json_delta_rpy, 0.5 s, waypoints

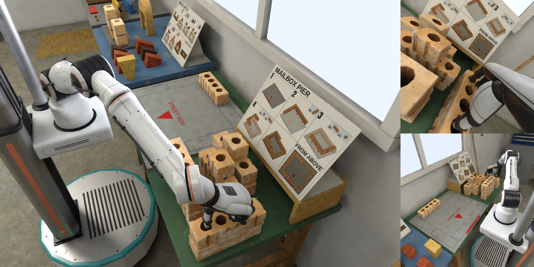R 444 -643 134, 0 0 -100, 100 -1 0, 81, tips 21 -3 176, 21 135 178, 9 64 89, -14 60 80, -31 59 72. Base. Camera 167 -1084 961, 29 68 -67, 92 -40 -1

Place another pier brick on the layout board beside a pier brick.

{"arm": {"position": {"x": 1.3, "y": 0.5, "z": 26.8}, "rotation": {"roll": -0.2, "pitch": -0.1, "yaw": 0.5}, "grip": 0.48, "thumb": {"thumb_x": 0.1, "thumb_y": 30.1, "thumb_z": 0.8}, "index": {"index_x": 1.0, "index_y": -26.1, "index_z": 1.9}, "middle": {"middle_x": 0.0, "middle_y": 0.0, "middle_z": -0.1}, "ring": {"ring_x": -0.3, "ring_y": 0.4, "ring_z": -0.4}, "little": {"little_x": 0.8, "little_y": -0.2, "little_z": 0.5}}, "base": {"forward": 0.1, "left": 0.0, "turn_left": 0.0}}
